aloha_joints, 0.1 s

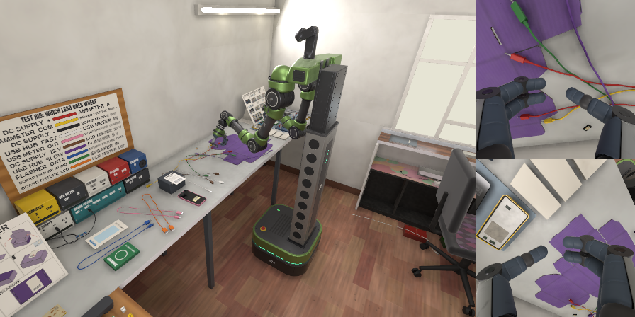R joints 17 0 128 -11 -92 -163, 450 -352 932, -2 4 -100, -79 61 4, 21, tips 0 -20 130, 12 18 131, -12 18 131. L joints -17 18 92 -38 -103 -105, 573 134 862, 0 -5 -100, 36 93 -5, 27, tips 0 23 130, 12 -22 131, -12 -21 131. Torso joints 608. Base. Camera -497 1472 1757, 48 -72 -50, -82 -57 2
[-0.294, 0.316, 1.613, -0.667, -1.795, -1.836, 0.22, 0.000, 0.023, 0.130, 0.012, -0.022, 0.131, -0.012, -0.021, 0.131, 0.300, 0.005, 2.242, -0.200, -1.613, -2.845, 0.17, 0.000, -0.020, 0.130, 0.012, 0.018, 0.131, -0.012, 0.018, 0.131, 0.608, 0.000, 0.000, 0.000]

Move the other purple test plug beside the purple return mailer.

[-0.165, 0.493, 1.340, -0.677, -1.788, -1.680, 0.22, 0.000, 0.023, 0.129, 0.012, -0.022, 0.131, -0.012, -0.021, 0.131, 0.299, 0.004, 2.242, -0.200, -1.613, -2.845, 0.17, 0.000, -0.020, 0.130, 0.012, 0.018, 0.131, -0.012, 0.018, 0.131, 0.608, 0.000, 0.000, 0.000]
